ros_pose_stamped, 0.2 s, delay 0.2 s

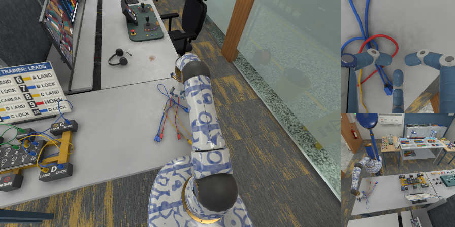R 655 -79 828, 0 1 -100, -14 -99 -1, 23, tips 0 -19 133, 17 10 133, -17 10 133. Base. Camera 11 134 1585, 56 -13 -81, -23 -97 0
pose: {position: {x: 0.6549, y: -0.0786, z: 0.8277}, orientation: {x: -0.997, y: 0.071, z: 0.002, w: 0.003}}
gripper: {position: 0.0232}
thumb: {thumb_x: 0.0000, thumb_y: -0.0194, thumb_z: 0.1330}
index: {index_x: 0.0168, index_y: 0.0101, index_z: 0.1325}
middle: {middle_x: -0.0171, middle_y: 0.0099, middle_z: 0.1325}
base: {forward: 0.0000, left: 0.0000, turn_left: 0.000}

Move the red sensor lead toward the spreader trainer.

pose: {position: {x: 0.6552, y: -0.0786, z: 0.8033}, orientation: {x: -0.997, y: 0.071, z: 0.001, w: 0.003}}
thumb: {thumb_x: 0.0000, thumb_y: -0.0194, thumb_z: 0.1331}
index: {index_x: 0.0171, index_y: 0.0102, index_z: 0.1327}
middle: {middle_x: -0.0174, middle_y: 0.0099, middle_z: 0.1327}
base: {forward: 0.0000, left: -0.0002, turn_left: 0.000}
